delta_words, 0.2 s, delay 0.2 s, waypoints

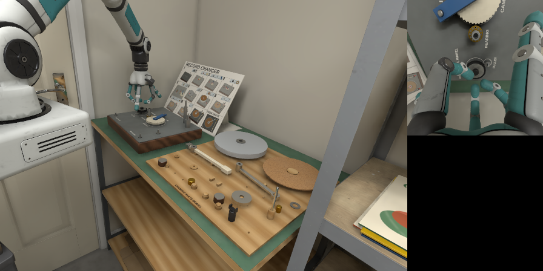R -259 335 1058, 0 100 0, -96 0 27, 19, tips 0 -17 132, 110 -36 132, 10 15 132, -10 14 132, -112 -36 130. Base. Camera 436, 3 41 91, 100 -8 0

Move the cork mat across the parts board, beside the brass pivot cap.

R right 0 open 139t500416505i502499498m550570505r449570505l500500500 B500500500
